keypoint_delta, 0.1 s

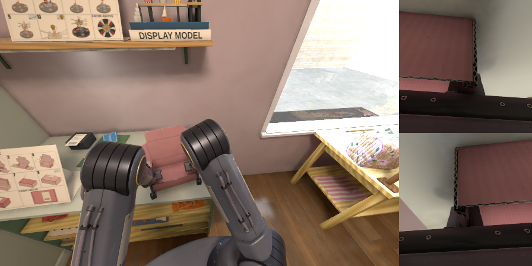R -42 673 489, -17 83 53, -95 0 -31, 9. L -261 682 417, -16 85 51, -95 0 -31, 9. Base. Head -18 40. Camera 708, 0 64 76, 100 0 0

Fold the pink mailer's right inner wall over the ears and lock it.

R500501498504498505495498503 L500502500503499502494499500 B500500500
